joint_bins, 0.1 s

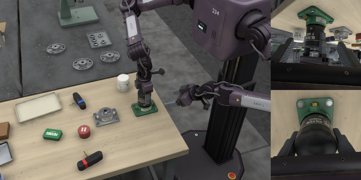R joints 67 37 -96 107 -76 -24 165, 371 -120 881, 0 -1 -100, 12 99 -1, 67. L joints -12 53 -55 131 1 -27 20, 290 -2 932, 46 -67 -59, 82 57 0, 88. Torso joints 831. Base. Camera 859 814 1859, -32 -68 -66, -89 45 -3

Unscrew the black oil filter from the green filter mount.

131 128 125 129 130 130 90 133 128 128 128 128 128 128 128 203 128 128 128 128
